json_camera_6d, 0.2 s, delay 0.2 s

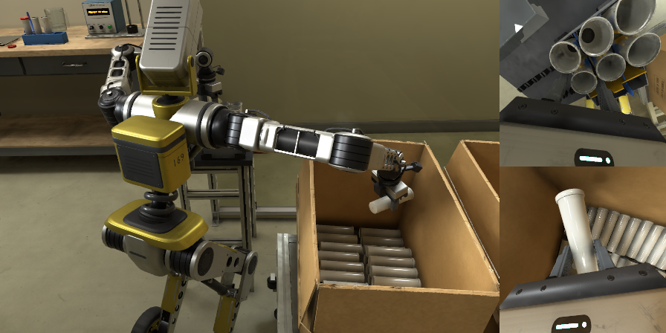R 442 111 1294, 24 63 74, 43 61 -66, 41. L -151 -215 1573, 6 86 51, 68 34 -65, 53. Base. Camera 1483, -4 -86 -51
{"right": {"position": [0.442, 0.111, 1.294], "rotation": [0.870, -0.478, 0.124, 0.432, 0.614, -0.660], "gripper": 0.041}, "left": {"position": [-0.151, -0.215, 1.573], "rotation": [0.735, -0.382, 0.560, 0.675, 0.341, -0.654], "gripper": 0.053}, "base": [0.000, 0.000, 0.000]}

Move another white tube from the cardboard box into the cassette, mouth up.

{"right": {"position": [0.408, 0.037, 1.208], "rotation": [0.497, -0.786, 0.367, 0.861, 0.395, -0.321], "gripper": 0.028}, "left": {"position": [-0.150, -0.234, 1.561], "rotation": [0.735, -0.388, 0.556, 0.675, 0.337, -0.657], "gripper": 0.056}, "base": [0.000, 0.000, 0.000]}
